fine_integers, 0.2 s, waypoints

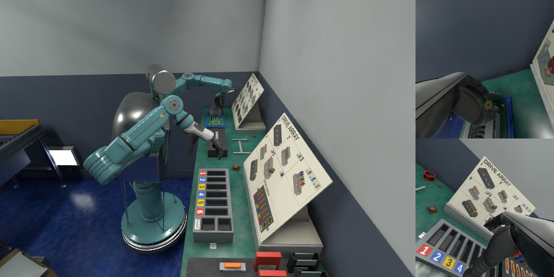R 339 -420 241, 0 0 -100, 94 -35 0, 96, tips 15 -12 123, 21 106 124, 4 106 125. L 590 446 65, 1 0 -100, 41 -91 0, 24, tips 15 -27 124, 24 -65 125, 6 -67 126. Base. Camera 255 -1069 701, 13 85 -52, 99 -17 -3
33889,-41963,24069,25780,17923,13,9600,1504,-1205,12307,2121,10566,12424,405,10634,12532,59049,44560,6533,30727,6508,107,2367,1517,-2706,12419,2413,-6475,12487,625,-6670,12556,0,0,0

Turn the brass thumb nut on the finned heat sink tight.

33917,-41939,24068,25779,17928,18,9600,1500,-1198,12308,2123,10560,12426,403,10630,12534,59043,44561,6433,30741,6515,50,2437,1531,-2689,12420,2431,-6595,12509,624,-6663,12560,2,1,0
